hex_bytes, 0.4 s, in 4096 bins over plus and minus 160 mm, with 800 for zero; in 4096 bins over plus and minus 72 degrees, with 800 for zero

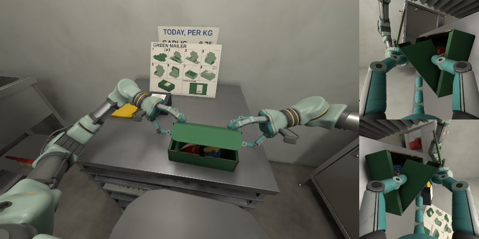R 188 332 311, -95 32 -7, -28 -71 65, 60, tips 0 -38 147, 33 19 147, -32 19 146. L -4 333 351, 84 31 -44, -51 71 -49, 59, tips 0 38 147, 32 -19 146, -33 -19 147. Base. Head 11 41. Camera 1302, 0 66 75, 100 0 0

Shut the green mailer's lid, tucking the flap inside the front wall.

81D8077EB86B7F97E684780078B80386683280379D8318027FD8107F57B17EE81598B800800800800800800800800800800800800800800
